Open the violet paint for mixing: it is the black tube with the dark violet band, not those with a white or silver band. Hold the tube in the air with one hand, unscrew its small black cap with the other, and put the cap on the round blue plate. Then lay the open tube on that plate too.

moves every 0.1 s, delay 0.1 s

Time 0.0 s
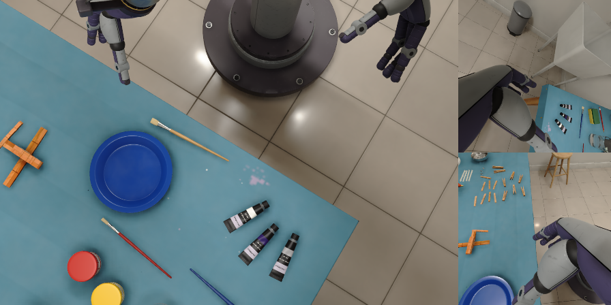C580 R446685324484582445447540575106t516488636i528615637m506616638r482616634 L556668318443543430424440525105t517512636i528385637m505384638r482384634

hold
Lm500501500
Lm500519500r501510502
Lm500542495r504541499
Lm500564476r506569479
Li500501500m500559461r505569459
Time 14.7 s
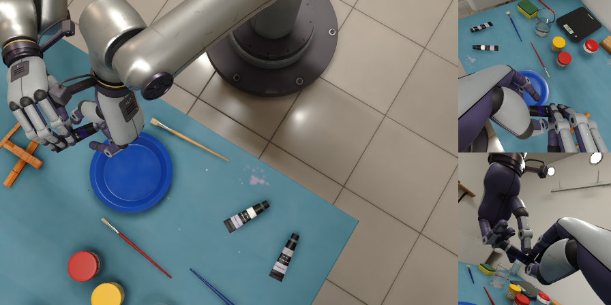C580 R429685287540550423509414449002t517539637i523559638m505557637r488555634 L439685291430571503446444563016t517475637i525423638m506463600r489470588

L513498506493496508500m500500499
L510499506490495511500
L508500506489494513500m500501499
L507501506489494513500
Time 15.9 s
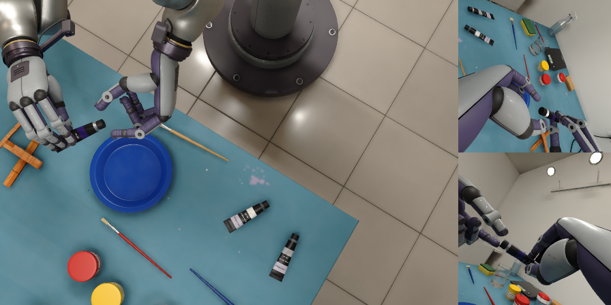C580 R429685287540550423509414449002t517539637i523559638m505557637r488555634 L449683296409520464459449576015t517475637i525423638m505464599r489470588

hold
hold
L500499499500499501500
hold
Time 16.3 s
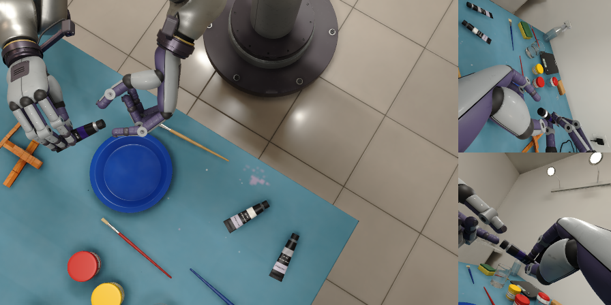C580 R429685287540550423509414449002t517539637i523559638m506557637r488555634 L449683296409514461460450577015t517475637i525423638m505464599r489470588

Rt502525490m500496498r500495498
hold
Lt500501500i500498500m500499500
Lt500509501i501489502m500492511
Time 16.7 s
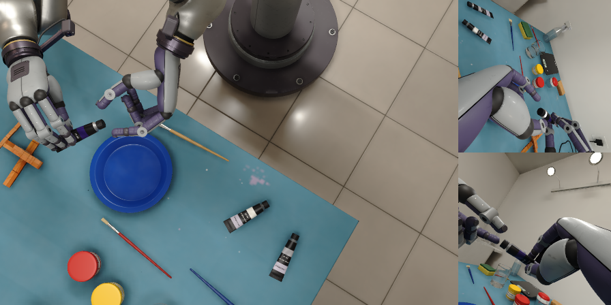C580 R429685287540550423509414449002t517539637i523559638m505557637r488554634 L449682296409513461460450577015t517475637i525422638m506464599r489470588

Lt499522502i502476502m500470531
Lt500528501i503472500m500450536
Lt500527498i503474497m500435526
Lt501517497m500455511
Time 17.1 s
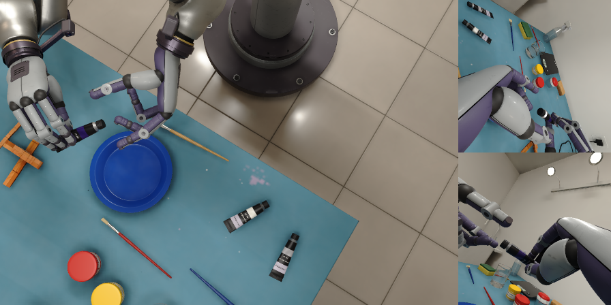C580 R429685287540550423509414449002t517539637i523559638m505557637r488554634 L449682296409513461460450577083t516503638i528393639m506415637r489470588

Li501492498m500471501
Lt500504499m500487499
hold
L501500500498499497500t500494501i499506501m500507500
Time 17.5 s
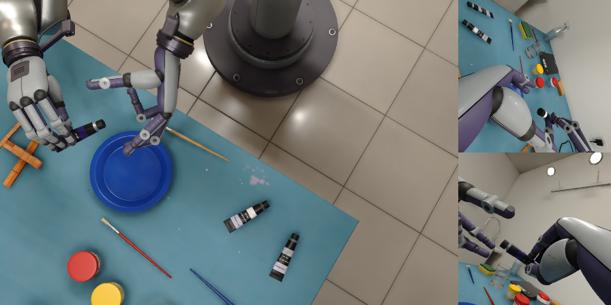C580 R429685287540550423509414449002t517539637i523559638m505557637r488554634 L449682296409513461460450577105t517512636i528385637m505385638r489470588

L501500500494497493500t500488501i499511501m500511500
L500500500483499488500t500488501i499513501m500511500
L499500500467504482500t500488500i499510500m500511500
L498501500457508479500t500489500i499510500m500511500
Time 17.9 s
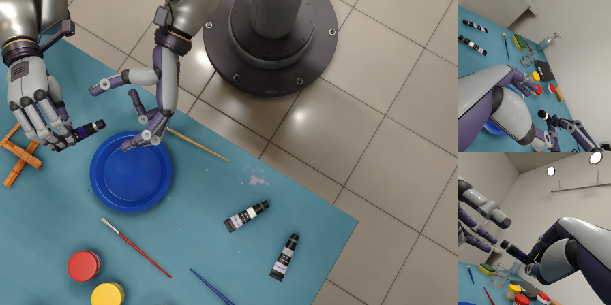C580 R429685287540550423509414449002t517539637i523559638m505557637r488554634 L450683296412518457454480586084t517499637i527398639m506398638r489470588

L497501501453509478500t500489500i499509500m500512500
L497501501452509478500t500489500i499509500m500512500
L498501501451510477500t500490500i499509500m500512500
Rt501525490i499482492m500497499r500495497 L499502500452510478500t500491500i499510500m500513500
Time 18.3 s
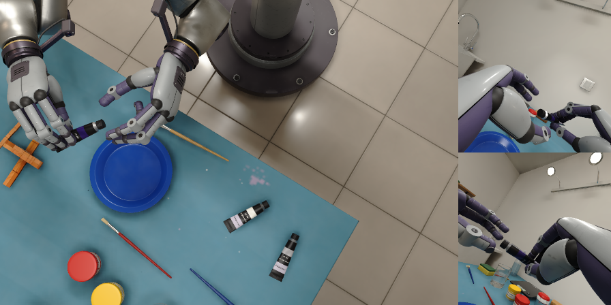C580 R429685287540550423509414449002t517539637i523559638m505557637r488554634 L448683296412519457473555579057t517485637i526410639m505413638r489470588

L499502500452509478500t500491500i499511500m500513500
L498502500452509478500t500491500i499513500m500506500
L499501499453510478500t500490499i499508499m500505499
L500502499452511477500t500496499i499506499
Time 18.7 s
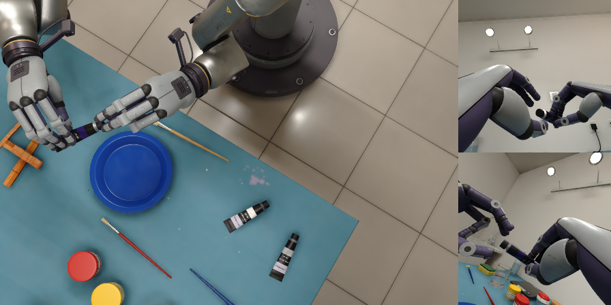C580 R429685287540550423509414449002t517539637i523559638m506557637r488554633 L447683296412518456507597525033t517474637i525424638m505425638r489470588

L500502499452510477500t500497500
L500501499452510477500t500501500i500502500
L500501499452510477500t500495499i500504499m500503499r500501497
L500501498452510476500t499500500i500499500m500499500r500500501
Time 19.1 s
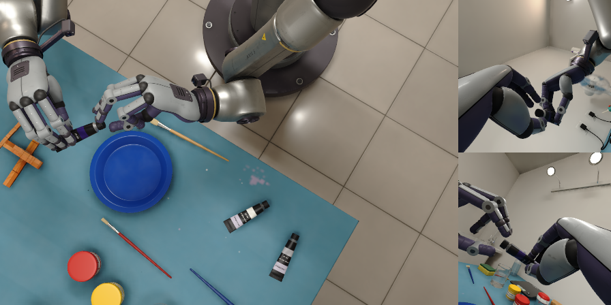C580 R429685287540550423509414449002t517539637i523559638m505557637r488554633 L447684296412517456538581455027t517471636i524427638m506427637r489470587

L500501497452510476500t500496500i500501500m500502500r500500499
L500501497452510475500t500501501i500498501m500499501r500499502
L500501498452510475500t500498500i500501500m500501500r500499500
L500500498452510476500t500501500i500499500m500499500r500500501
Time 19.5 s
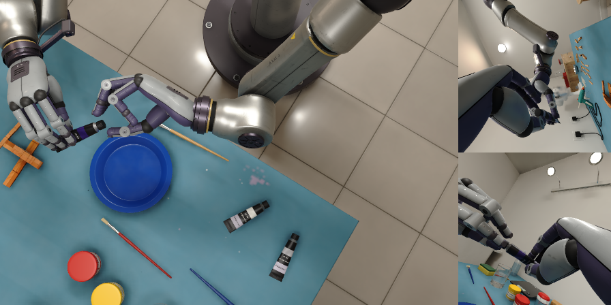C580 R429685287540550423509414449002t517539637i523559638m505557637r488554633 L446684295411517457546515412026t517470637i524427638m506428638r489469588

L499500498453509476500m500499500
L499500498453509476500
Rr500496498 L499500498454509477500
L499499498454509476500
